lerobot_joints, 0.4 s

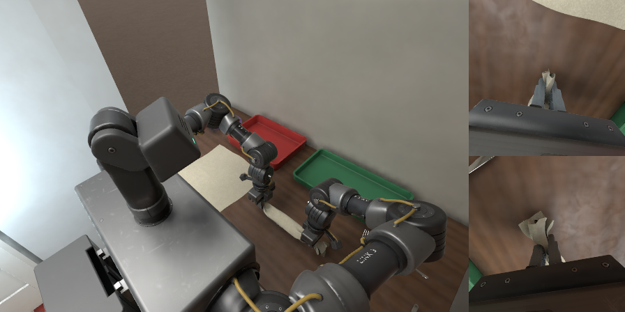R joints 84 16 -114 101 -66 -12 84, 461 -127 870, 2 0 -100, -100 -1 -2, 7. L joints 85 15 -117 102 -63 -11 85, 461 124 870, 2 -1 -100, 100 0 2, 9. Torso joints 822. Base. Camera 8 -310 1755, 45 58 -68, 73 -67 -9
{"right_j1.pos": 83.5, "right_j2.pos": 16.0, "right_j3.pos": -113.8, "right_j4.pos": 101.1, "right_j5.pos": -66.1, "right_j6.pos": -11.9, "right_j7.pos": 83.8, "right_grip.pos": 7, "left_j1.pos": 85.3, "left_j2.pos": 15.1, "left_j3.pos": -116.6, "left_j4.pos": 101.5, "left_j5.pos": -63.1, "left_j6.pos": -10.7, "left_j7.pos": 85.4, "left_grip.pos": 8, "t1.pos": 822.2, "forward.pos": 0.0, "left.pos": 0.0, "turn_left.pos": 0.0}

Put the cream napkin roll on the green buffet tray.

{"right_j1.pos": 86.1, "right_j2.pos": 19.0, "right_j3.pos": -113.4, "right_j4.pos": 100.0, "right_j5.pos": -65.9, "right_j6.pos": -11.8, "right_j7.pos": 79.6, "right_grip.pos": 5, "left_j1.pos": 87.2, "left_j2.pos": 11.9, "left_j3.pos": -115.2, "left_j4.pos": 97.1, "left_j5.pos": -64.2, "left_j6.pos": -10.0, "left_j7.pos": 84.7, "left_grip.pos": 6, "t1.pos": 822.3, "forward.pos": 0.1, "left.pos": 0.0, "turn_left.pos": 0.0}
